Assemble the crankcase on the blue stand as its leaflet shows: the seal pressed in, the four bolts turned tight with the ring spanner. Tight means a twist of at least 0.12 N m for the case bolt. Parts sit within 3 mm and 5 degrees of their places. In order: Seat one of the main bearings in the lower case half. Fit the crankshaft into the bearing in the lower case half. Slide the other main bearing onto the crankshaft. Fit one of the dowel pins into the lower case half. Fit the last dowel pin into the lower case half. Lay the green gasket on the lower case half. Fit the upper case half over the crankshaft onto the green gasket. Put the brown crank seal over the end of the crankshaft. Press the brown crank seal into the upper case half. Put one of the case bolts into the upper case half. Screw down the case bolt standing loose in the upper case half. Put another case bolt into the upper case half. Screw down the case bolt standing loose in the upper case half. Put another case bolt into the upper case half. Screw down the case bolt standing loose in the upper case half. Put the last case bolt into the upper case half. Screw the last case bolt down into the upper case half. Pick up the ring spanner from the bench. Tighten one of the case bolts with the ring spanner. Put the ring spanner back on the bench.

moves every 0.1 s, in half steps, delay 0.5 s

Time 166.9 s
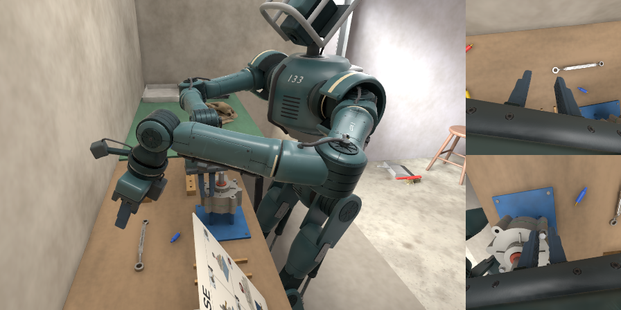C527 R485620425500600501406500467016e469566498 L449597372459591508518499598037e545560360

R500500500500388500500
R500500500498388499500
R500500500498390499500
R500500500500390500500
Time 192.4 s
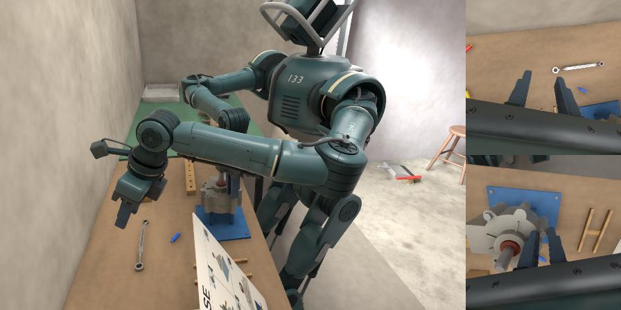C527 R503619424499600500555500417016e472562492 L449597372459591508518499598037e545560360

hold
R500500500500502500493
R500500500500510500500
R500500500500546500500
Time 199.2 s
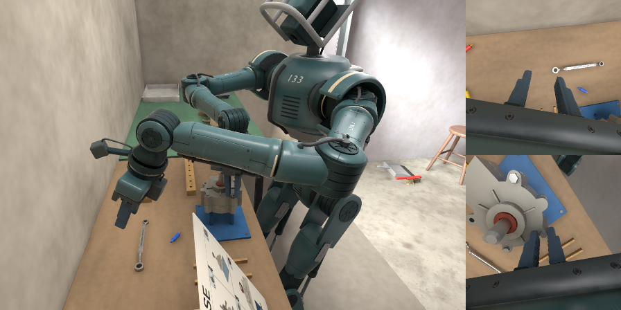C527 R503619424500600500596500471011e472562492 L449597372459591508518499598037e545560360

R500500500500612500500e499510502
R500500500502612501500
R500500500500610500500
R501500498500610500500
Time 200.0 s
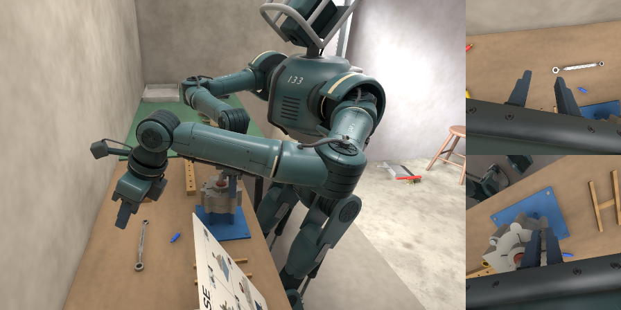C527 R503619424500600501486501401010e472563492 L449597372459591508518499598037e545561360

R499500497499610502500
R499500497500610500500
R499500497500612500500
R499500497500612500500
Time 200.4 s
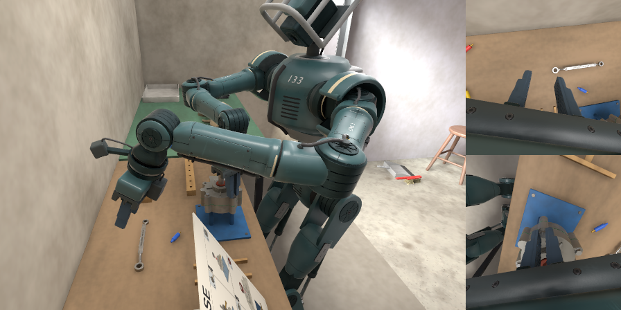C527 R503619424500600501419501441010e472565492 L449597372459591508518499598037e545560360

R497500497501610503500e504518500
R497500497501610503500
R497500497499612502500
R497500497500612500500
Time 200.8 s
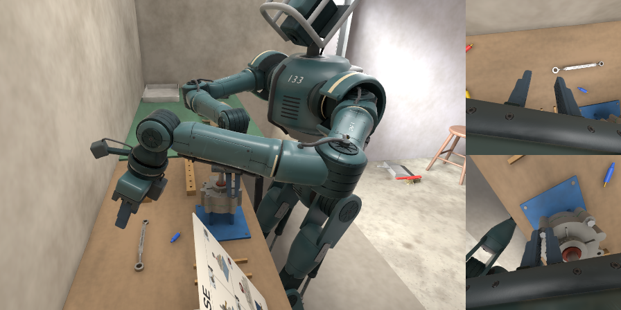C527 R504619424501600500401500517010e472566492 L449597372459591508518499598037e545560360

R496500499500610500500
R496500499501612503500
R496500499501612503500
R496500499502612501500
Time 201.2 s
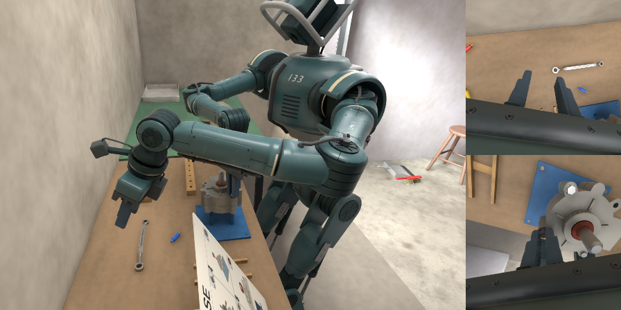C527 R504619424500600501444500583010e473569492 L449597372459591508518499598037e545560360

R496500499500602500506
R496500500499566502500
R499500502499518502500
R500500500500458500500
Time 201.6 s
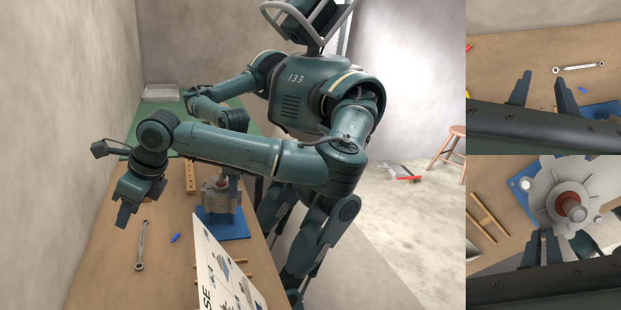C527 R504619424500600500521500598010e473572493 L449597372459591508518499598037e545560360

R500500500500412500500
R500500500500394500500
R500500500500390500500
R500500500500390500500
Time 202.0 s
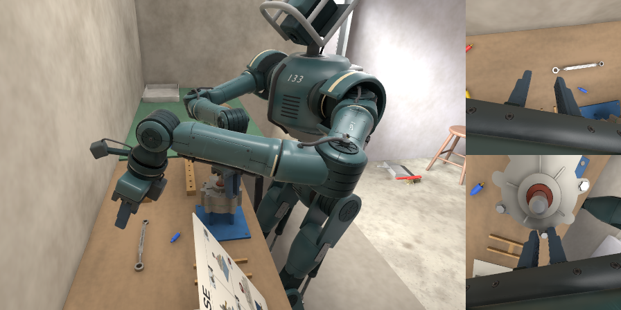C527 R503619424500600499572500569015e474574493 L449597372459591508518499598037e545560360

R500500500498390499500
R500500500498390499500
R500500500498388499500
R500500500500388500500
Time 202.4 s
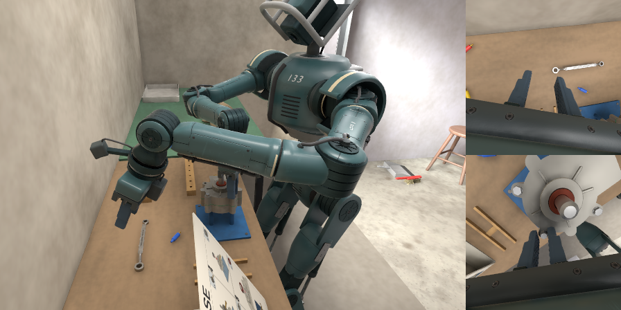C527 R503619424500600500520500598015e473572493 L449597372459591508518499598037e545560360

R500500500500388500500
R500500500500390500500
R500500500498390499500e501500498
R500500500498390499500
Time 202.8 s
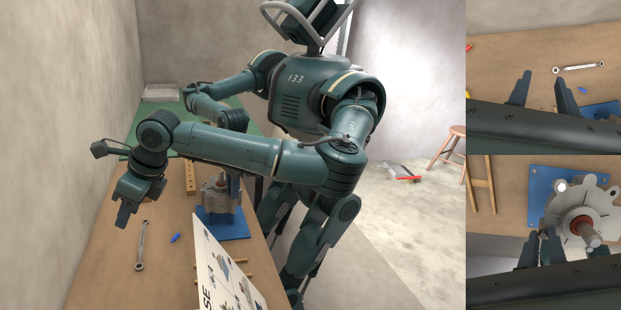C527 R503619424500600500443500582015e472569493 L449597372459591508518499598037e545560360

R500500500500390500500
R500500500500388500500
R501500498501388498500
R500500500498390499500
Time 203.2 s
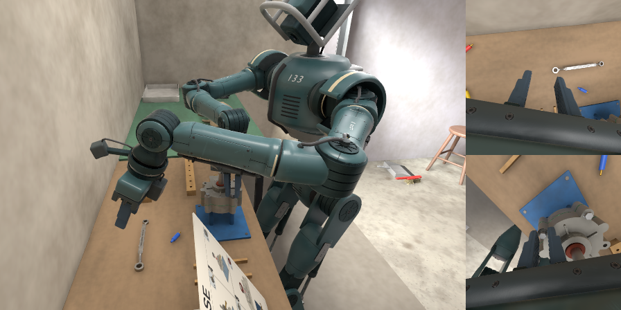C527 R503619424500600501401500516015e472566492 L449597372459591508518499598037e545560360

R500500500498390499500
R500500500500390500500
R500500500500388500500
R500500500498390499500
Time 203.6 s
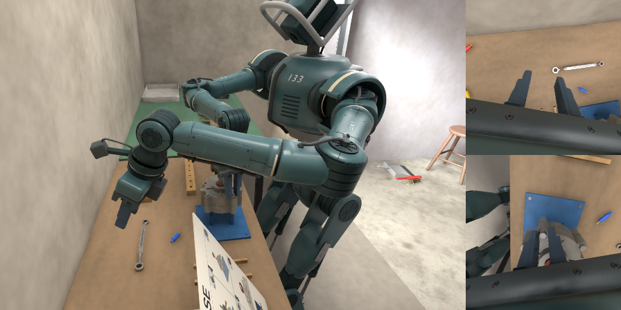C527 R503620424500600500420500440015e472565492 L449597372459591508518499598037e545560360

R500500500498388499500
R500500500500388500500
R500500500500390500500
R500500500500390500500
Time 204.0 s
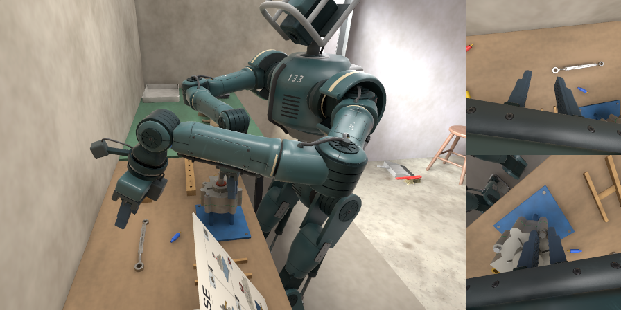C527 R503619424499600500488500401015e472563492 L449597372459591508518499598037e545560360

R500500500500396500500
R500500500500434500500
hold
R500500500500496500500
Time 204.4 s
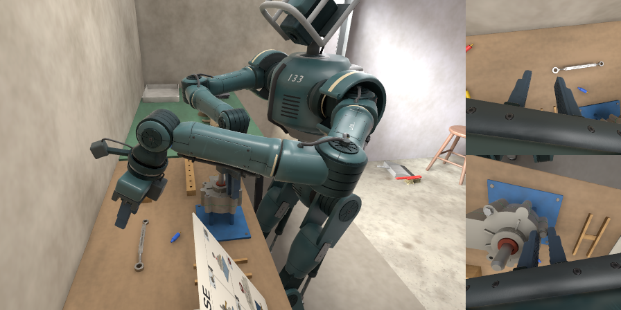C527 R503620424499600500564500423015e472562492 L449597372459591508518499598037e545560360

hold
hold
R500500500500502500493
R500500500500508500500
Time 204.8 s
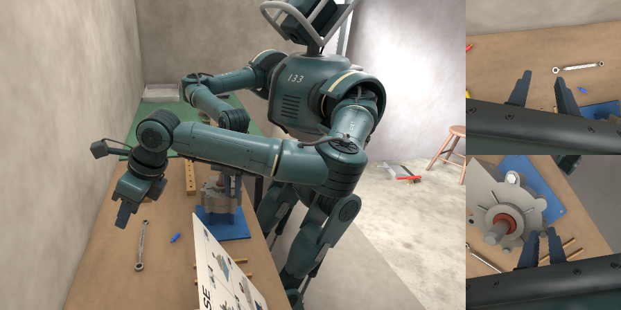C527 R503620424500600500596500471015e472561492 L449597372459591508518499598037e545560360

R500500500500546500500
R500500500500586500500e499508502
R500500500500606500500
R500500500502610501500
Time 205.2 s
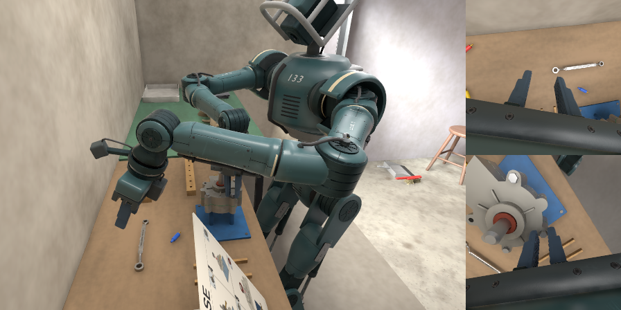C527 R503619424500600500596500472015e472561492 L449597372459591508518499598037e545560360

R500500500502610501500
R500500500500610500500
R500500500500612500500
R501500498500612500500e502514501
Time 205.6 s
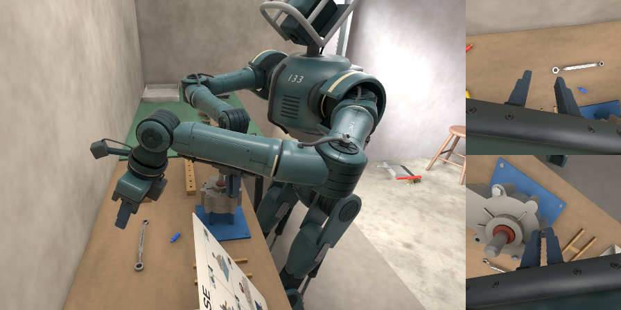C527 R503620424499600499576500435010e472562492 L449598372459591508518499598037e545560360

R501500498500610500500
R501500498500610500500
R501500498500610500500
R501500498500610500500
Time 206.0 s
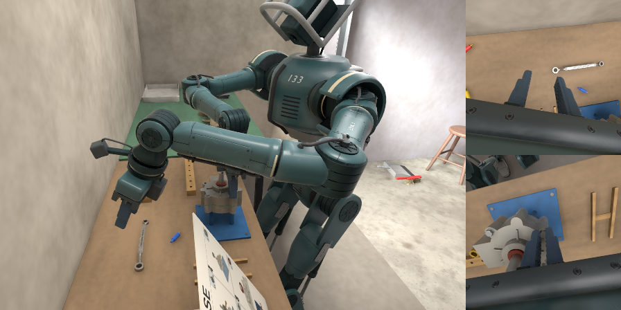C527 R503620424499600500507500400010e472562492 L449597372459591508518499598037e545560360

R499500497499612502500
R499500497499612502500
R499500497500610500500
R499500497500610500500
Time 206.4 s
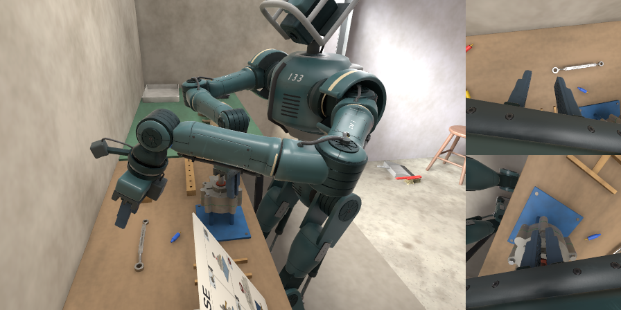C527 R503620424500600501433501426010e472565492 L449597372459591508518500598037e545560360

R499500497500612500500
R497500497501612503500
R497500497501612503500
R497500497499610502500e502520501
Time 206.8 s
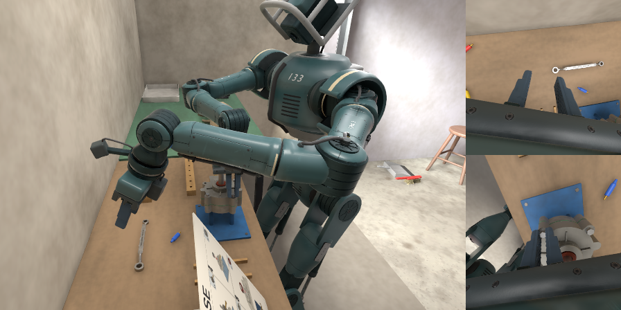C527 R504620424500600501400500497010e472566492 L449597372459591508518499598037e545560360

R497500497499612502500
R496500499500612500500
R496500499500612500500
R496500499499610502500
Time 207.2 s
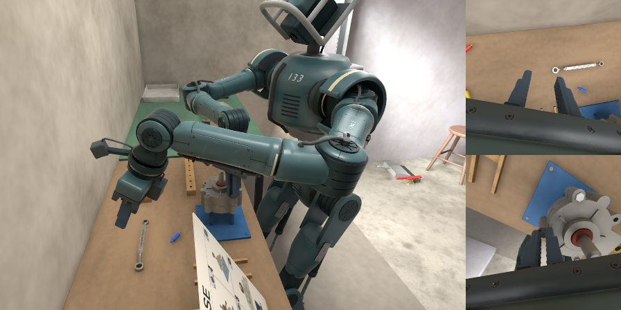C527 R504620424500600501429500570010e473568492 L449597372459591508518499598037e545560360

R496500499501610503500
R496500499502602501506
R496500500502566501500
R496500500500518500500
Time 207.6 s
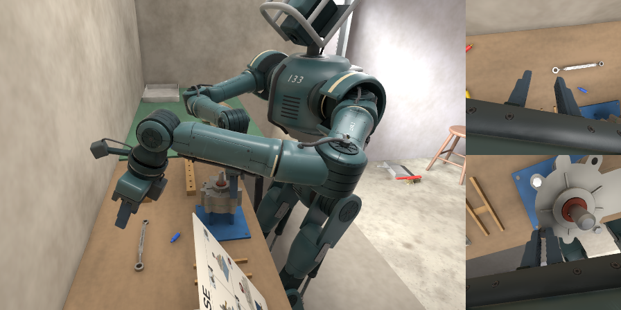C527 R504620424501600500502500600009e473571492 L449597372459591508518499598037e545560360

R500500500500460500500
R502500501498414499500
R500500500498392499500
R500500500498390499500
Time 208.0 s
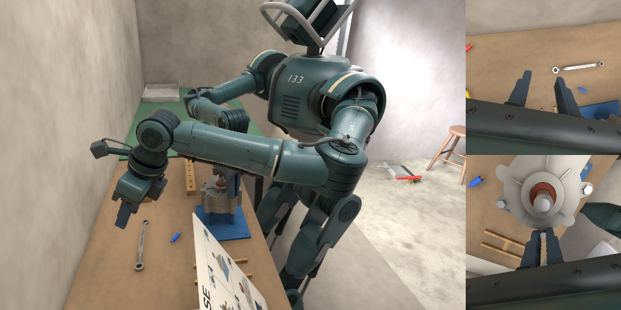C527 R504620424501600500569500572015e474573493 L449597372459591508518499598037e545560360

R500500500500390500500
R500500500499388502500
R500500500498388499500
R500500500498390499500
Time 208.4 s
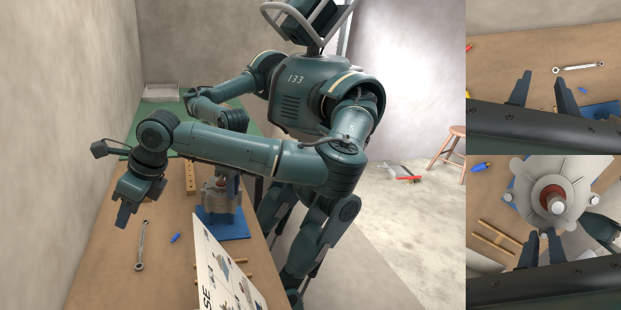C527 R503620424501600500539500592015e473572493 L449597372459591508518499598037e545560360

R500500500498390499500
R500500500500390500500
R500500500500388500500
R500500500498388499500
